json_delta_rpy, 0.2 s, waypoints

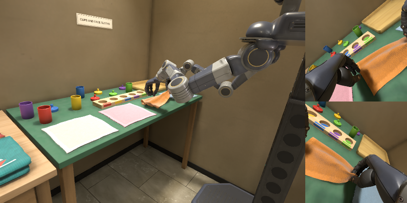R 647 -100 88, 5 4 -100, 100 0 5, 5, tips 15 37 125, 21 57 126, 4 56 126, -13 50 122, -28 52 109. L 644 101 89, 5 -4 -100, -100 0 -5, 4, tips 15 -38 124, 21 -57 125, 4 -56 125, -13 -57 122, -28 -59 109. Base. Camera -43 961 417, 59 -74 -33, -77 -64 7

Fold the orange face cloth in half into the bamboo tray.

{"right": {"position": {"x": 0.1, "y": -0.7, "z": 0.3}, "grip": 0.00, "thumb": {"thumb_x": 0.1, "thumb_y": 2.5, "thumb_z": -0.6}, "index": {"index_x": -0.3, "index_y": -2.8, "index_z": -0.8}, "middle": {"middle_x": 0.0, "middle_y": -1.2, "middle_z": -0.5}, "ring": {"ring_x": 0.0, "ring_y": -0.1, "ring_z": 0.0}, "little": {"little_x": 0.1, "little_y": 0.0, "little_z": 0.0}}, "left": {"position": {"x": -2.2, "y": -2.3, "z": -5.1}, "grip": 0.39, "thumb": {"thumb_x": 0.0, "thumb_y": 19.6, "thumb_z": 0.0}, "index": {"index_x": 0.0, "index_y": -19.1, "index_z": 0.0}, "middle": {"middle_x": 0.5, "middle_y": -16.7, "middle_z": 0.0}, "ring": {"ring_x": 1.0, "ring_y": -15.2, "ring_z": -0.5}, "little": {"little_x": 0.0, "little_y": -17.1, "little_z": 0.0}}}
